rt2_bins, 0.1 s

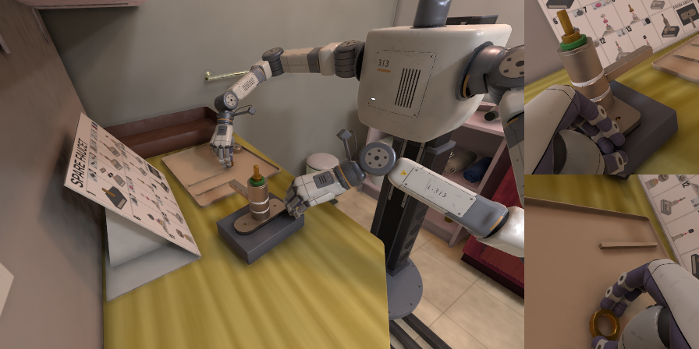R 505 -361 870, 0 0 -100, 64 76 0, 28, tips 15 25 124, 23 68 125, 6 69 125, -10 41 57, -21 40 52. L 482 20 912, 15 -43 -89, -94 21 -26, 5, tips 15 -37 124, 21 -57 125, 4 -57 126, -13 -58 122, -28 -59 109. Base. Camera 781 407 1314, -40 -74 -54, -86 51 -6

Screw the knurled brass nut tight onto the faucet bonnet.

0 129 137 139 128 128 136 220 128 128 128 128 128 128 128 128 128 128 128 128 128 128 128 128 128 128 128 128 128 242 128 128 128 128 128 128 128 128 128 128 128 128 128 128 128 128 128 128
